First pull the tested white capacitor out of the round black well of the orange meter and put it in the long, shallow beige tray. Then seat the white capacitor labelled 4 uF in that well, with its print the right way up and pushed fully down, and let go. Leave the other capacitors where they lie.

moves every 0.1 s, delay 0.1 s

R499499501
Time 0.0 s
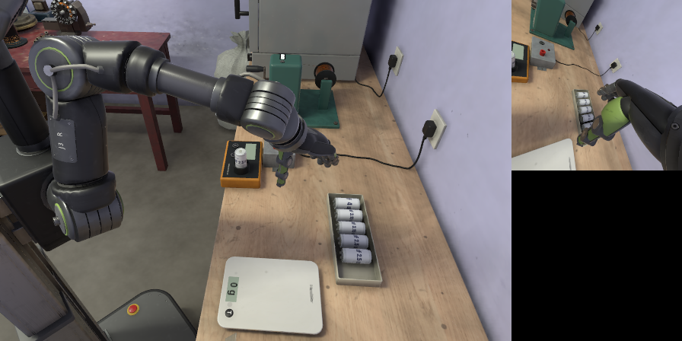C542 R519610374500600500575500566083t516498613i525600610m507602614r489602610l471598591e428557371

Ri499500500m500499500
Ri497500500m499483499r499492502l500498501
Ri495500500m499459487r498467499l501481506
Ri494500499m500452466r499447479l502457498
Ri495500499m500469463r500456457l503450476
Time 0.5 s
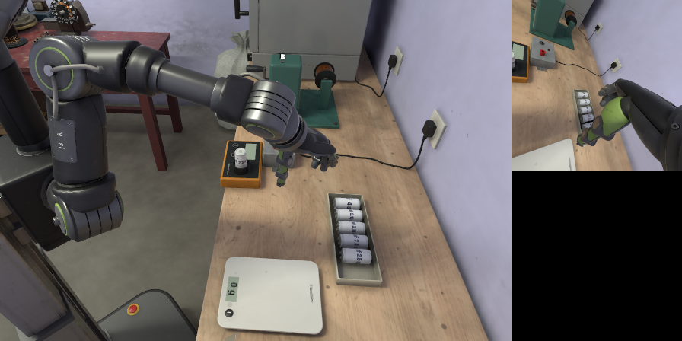C542 R519610375500600500575500566071t516498613i521600610m506572608r487579612l471586596e428557371

Rm501488471r501479457l503468463
Rm501497489r501498474l501490471
Rm500499495r501501491
Rm500500497r500500497l500500495
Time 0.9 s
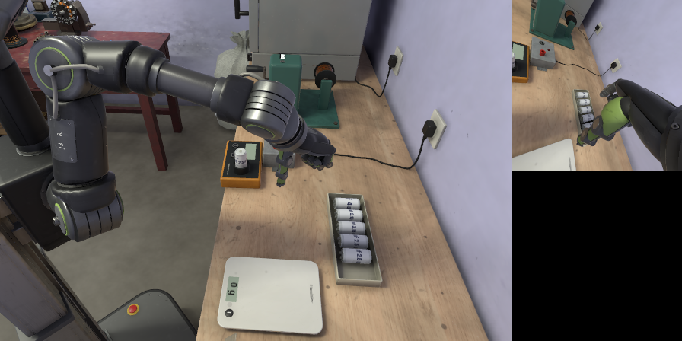C542 R519610375500600500575500566060t516498613i517600609m506550574r488546566l474544561e428557371

R497502504500499501500t500506500i499495502
R494505511501496502500t500512500i499490503
R489511522502492505500t500511500
R484517534504488507500t500511500i500491502
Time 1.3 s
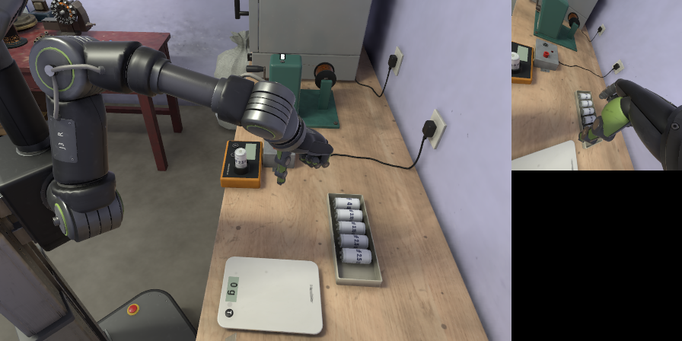C542 R518612377498600501572501569049t516506614i516594611m506550571r488546564l474544558e428557372

R480522542505486509500t500503500i500498500
R477524546505484510500t501516499i501486502m500500498r500500498l500500499e508501501
R477524547505483510500t500502500i500499500m500500499r500500499l500500501e512502501
R477524547505483511500i499500500m500500501l500500501e515504502
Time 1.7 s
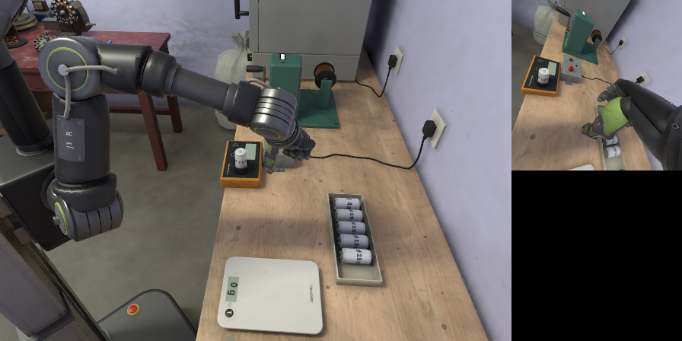C542 R509621394484599505556505583033t517518613i517584613m506550570r488546563l474544557e430557373

R477524547506484511500t500503499i500496500m500500501l501500500e518506505
R476525548506484511500t501518496i501482500m500500498r500500498l500500498e520507507
R476525549506483510500t500502500i500499500m501500500r500500501l500500499e522510509
R477525548505483510500t500493501i500507500m500500501l500500501e524513510
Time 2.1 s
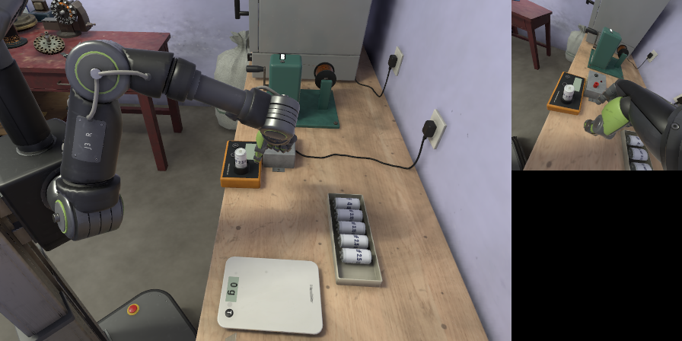C542 R500631413468595506535506594020t517526612i518575613m506550569r488546562l474544557e437559375

R478524547505484510500i499510500l500500501
R478523545506485510500
R482519537505488508500
R487513526503492505500
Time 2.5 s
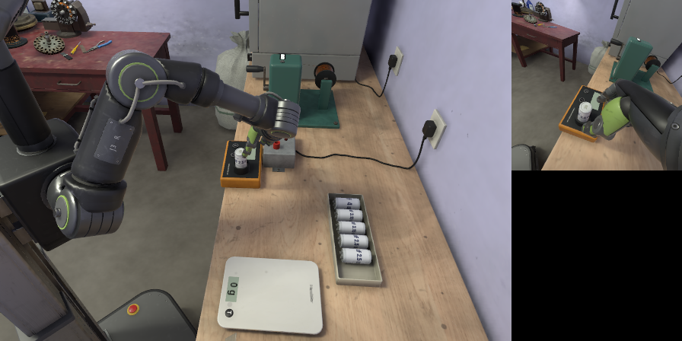C542 R491641432454589504512502599035t517516614i517584613m506550571r488546564l474544558e447566380

R492507515502495503500
R495503506
hold
hold
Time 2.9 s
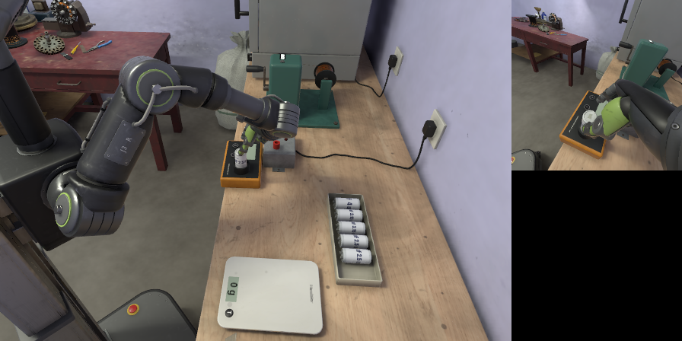C542 R488644437450587503506500600035t517515614i517584613m506550571r488546564l474544558e451570383

hold
R499499501
Rt500503500i500499500
R499501500t500505499i500496500
R499504500t500511498i500491500m500500498r500500498l500500499
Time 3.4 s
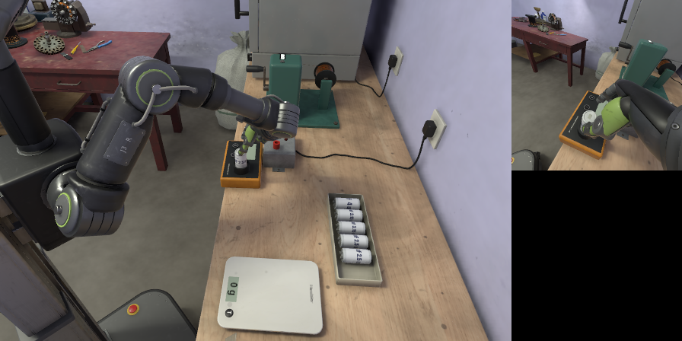C542 R488644437450587503506500600034t517516614i517583613m506550571r488546564l474544558e451570383

R499509500t500501500i500501500m500500499r500501500l500501500
R499514500m500500501
R499517500m500500501r500500501l500500501
R499518500
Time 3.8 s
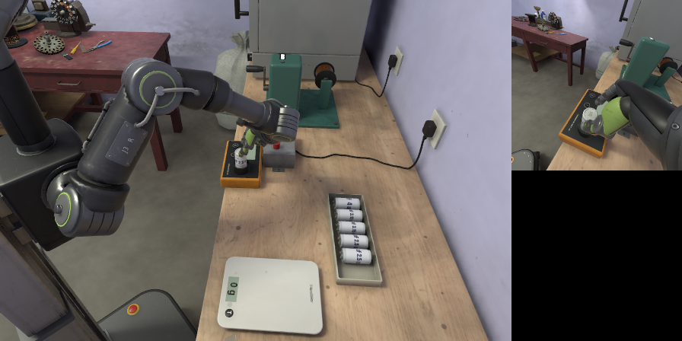C542 R488647437450587503506500600027t517520613i517578613m506550570r488547563l474544558e452571384

R499516500
R499511500
R499506500
hold
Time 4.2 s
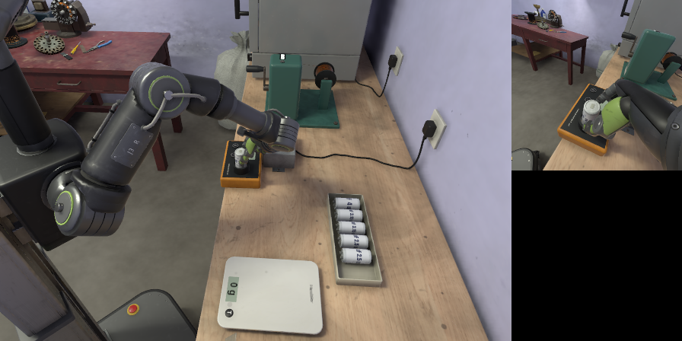C542 R488654437450587503506500600031t516519613i517581613m506550571r488546564l474544558e454574385

hold
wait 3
R498498501
hold
hold
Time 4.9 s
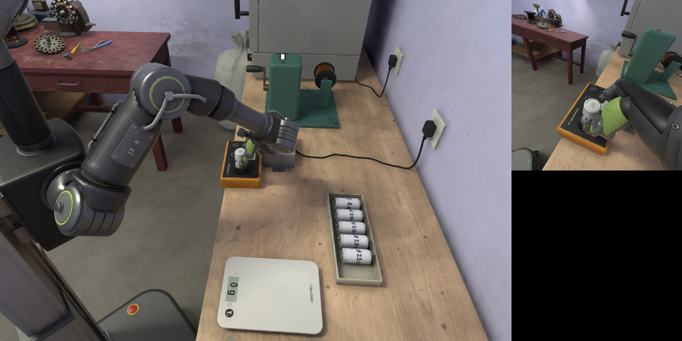C542 R488654437450587503506500600031t516519613i517581613m506550571r488546564l474544558e454574385

hold
Rt500504500i500497500
Rt500506500i500495500
hold
Rt500505500
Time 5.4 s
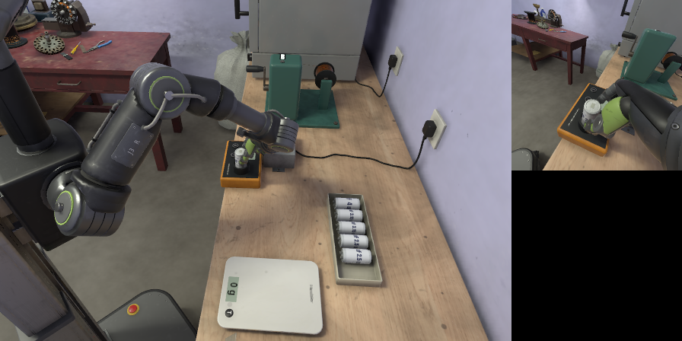C542 R488654437450587503506500600025t517523613i517577613m506550571r488546564l474544558e454574385

Rt500504500
hold
Rt500504500i500504500
Rt500504500
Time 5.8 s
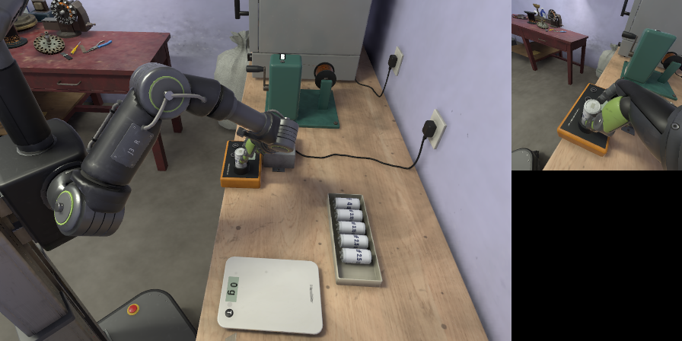C542 R488654437450587503506500600020t517527613i517577613m506550571r488546564l474544558e454574385

Rt500504500
Rt499504500i499502500
Rt499504500i499502500
Rt500504500
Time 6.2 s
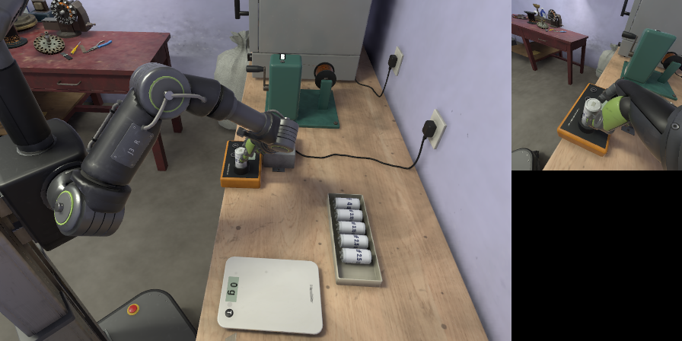C542 R488654437450587503506500600018t516531613i517581613m506550571r488546564l474544558e454574385

Rt500505500
Rt500505500
Rt500501499i500499500
Rt501504498i501494500m500500499r500500499l500500499
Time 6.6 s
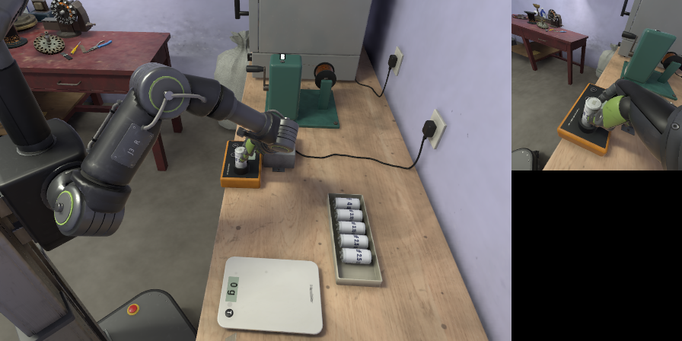C542 R488654437450587503506500600014t516535614i517582613m506550571r488546564l474544558e454574385

R498499500t501503498i501496500m500499497r500500497l500500498
R498496500i500498500
R499493500m500500497l501500498
R499489500m500500498r500500498l501500498
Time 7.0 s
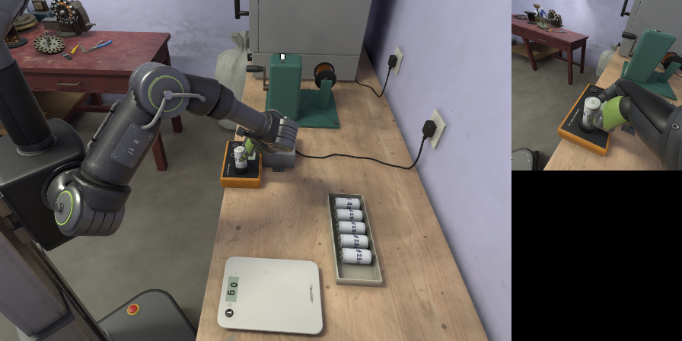C542 R488653437450587503506500600013t516536613i517580613m506549568r488546561l474544557e454574385

R499485500m500500498
R499481500
R498480500i500498500
R498482500l500501499e497493494
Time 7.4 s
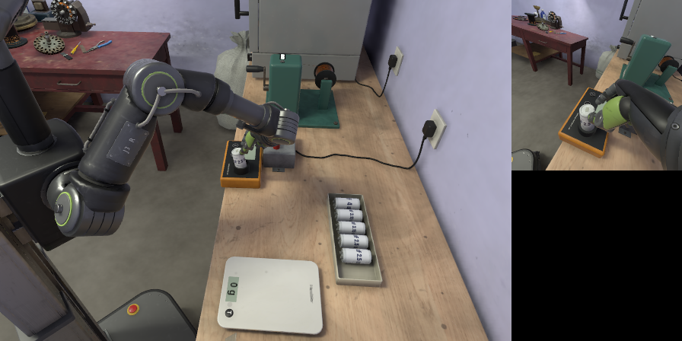C542 R488647437450587503506500600010t517538612i517578613m506549566r488546560l475544555e452572384

R498487500t500497501i500502500m500501505r500500504l499500503e498495495
R499493500t499499501i500500501
R499497500
R499498501t499501501i500497500m500500501l500500501
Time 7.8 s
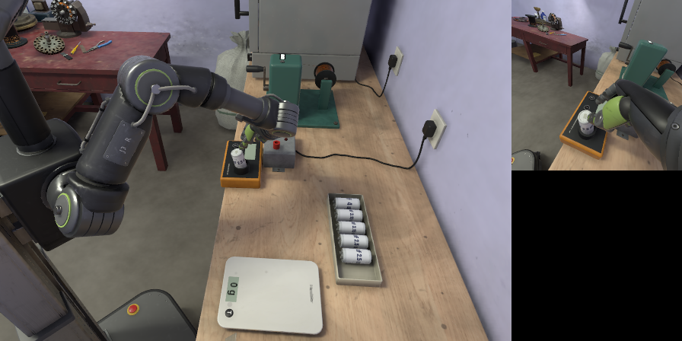C542 R488643437450587503506500600012t516536613i517579613m506550570r488546563l474544557e450570383

Rt500502501i500495500
Rt500503500i500494500
Rt501506500i501494500
Rt500505500i501495500
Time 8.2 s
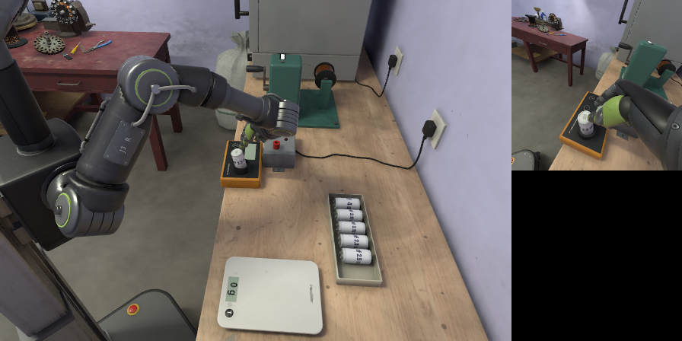C542 R488643437450587503506500600006t516539613i518572613m507550571r488546564l474544558e450570383

Rt500505500i501495500
Rt500505499i501495499
hold
Ri500499500
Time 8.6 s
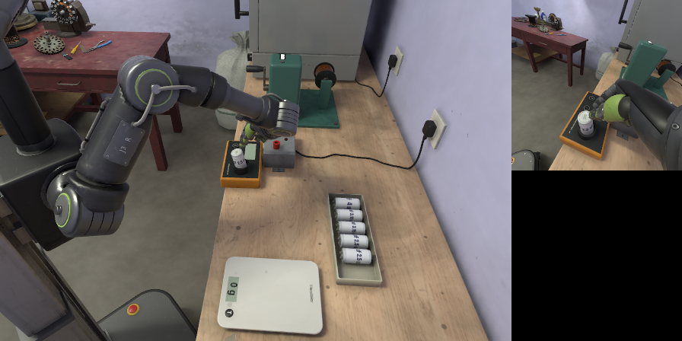C542 R488643437450587503506500600000t516544613i519565612m507550571r488546564l474544558e450570383

Ri499501501
hold
Rt500498500i500497499
Rt500487500i500503500
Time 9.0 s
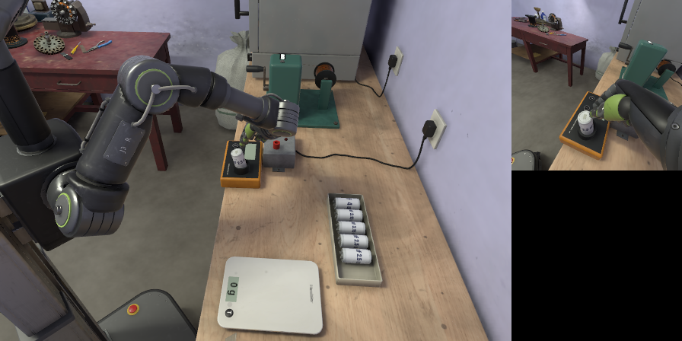C542 R488643437450587503506500600000t516546613i519564612m507550571r488546564l474544558e450570383

R498500500500500499500t500483500i499510501
R496500500500500497500t500478500i498517501
R495501500500500496500t500481500i498518500
R495501500501500495500
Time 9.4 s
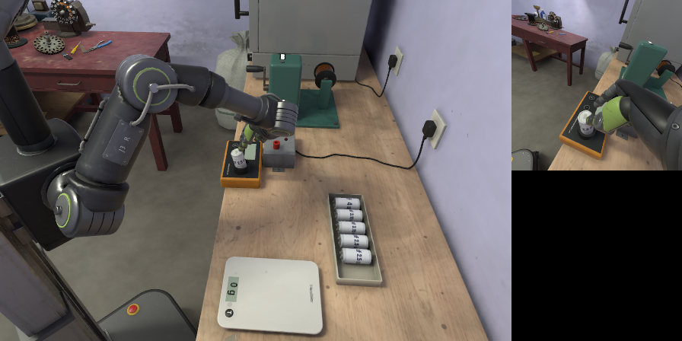C542 R487643437452588503506500600017t517528613i518572613m507550571r488546564l474544558e450569383

R495502500501500495500
R495501500501500495500
R494501500500500495500
R494501500500500495500
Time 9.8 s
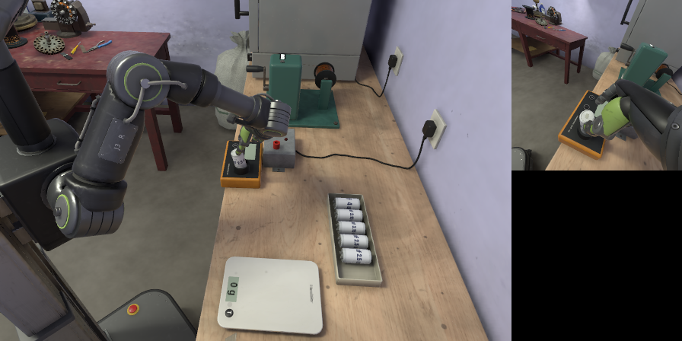C542 R486644437458591504506498600029t516519613i517579613m507550571r488546564l474544558e446567383

R494502500500500495500
R495502500501500495500
R495502500501499496500
R496504500500500496500
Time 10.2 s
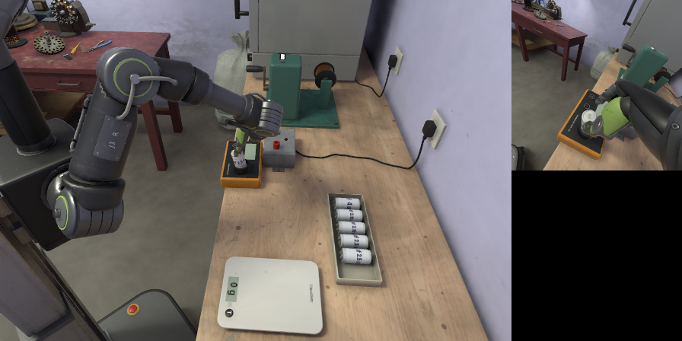C542 R484645437465593505506497600030t516518613i517579613m507550571r488546564l474544558e443566383

R497507500500500497500
R499511501
R501514501500500499500
R502515501
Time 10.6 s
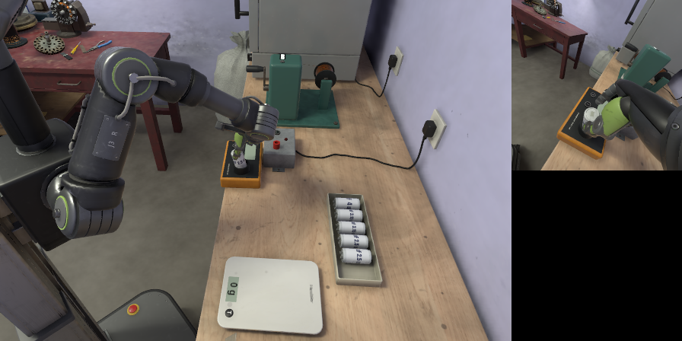C542 R484649437468594505505497600030t516518613i517579613m507550571r488546564l474544558e442566383

R502514500
R501511500
R501507500
hold
